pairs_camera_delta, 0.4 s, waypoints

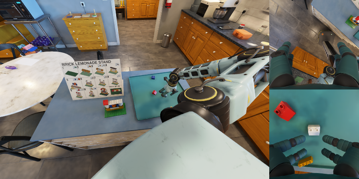R 260 44 730, 0 61 79, 95 -26 20, 34, tips 19 -25 109, 19 25 109, -19 25 110, -19 -25 109. L -466 114 15, 0 61 79, 75 -52 40, 112, tips 19 66 131, 19 -66 131, -19 -66 131, -19 66 131. Base. Head -41 52. Camera 647, 0 -61 -79

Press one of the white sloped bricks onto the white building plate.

R: position x=-1 y=+5 z=+5 rotation rx=+0.4 ry=+0.0 rz=+0.0 grip=-6 thumb thumb_x=+0 thumb_y=+3 thumb_z=-1 index index_x=+0 index_y=-5 index_z=-2 middle middle_x=+0 middle_y=-5 middle_z=-2 ring ring_x=+0 ring_y=+5 ring_z=-2 | L: position x=+0 y=+0 z=+0 rotation rx=+0.0 ry=+0.1 rz=-0.1 | base forward=+0 left=+0 turn_left=+0.0 | head pan=+0.2 tilt=+0.0
